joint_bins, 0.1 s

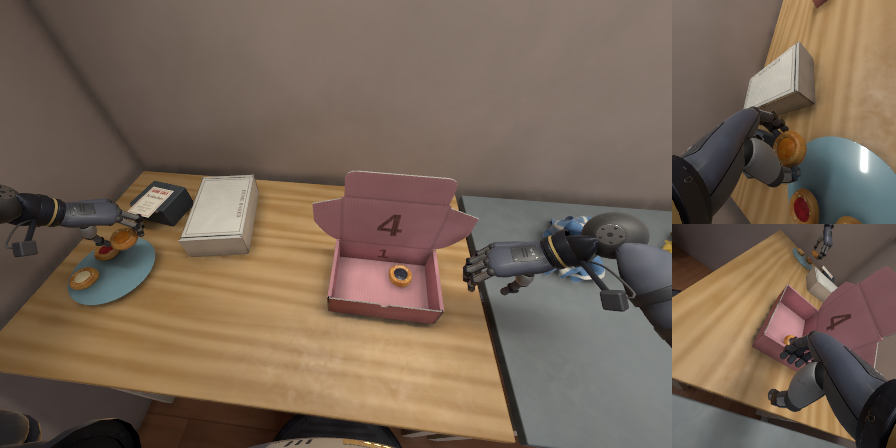R joints 7 58 -7 110 92 -81 -60, 406 -307 129, 1 0 -100, 15 99 0, 52, tips 15 13 124, 21 80 125, 4 81 125, -12 81 121, -27 83 109. L joints 40 74 -50 62 119 -59 -87, 511 568 110, 14 11 -98, -59 80 1, 56, tips 15 -13 124, 24 -85 126, 6 -82 125, -9 -40 64, -22 -39 58. Torso joints 747. Base. Head 3 50. Camera 127 4 654, 64 3 -77, 5 -100 0

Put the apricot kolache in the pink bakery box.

128 128 128 128 128 128 128 139 128 128 128 128 128 128 128 128 128 128 128 128 128 128 128 125 131 127 146 124 134 138 143 128 128 128 128 128 128 128 128 128 128 128 128 128 128 128 128 128 128 128 128 128
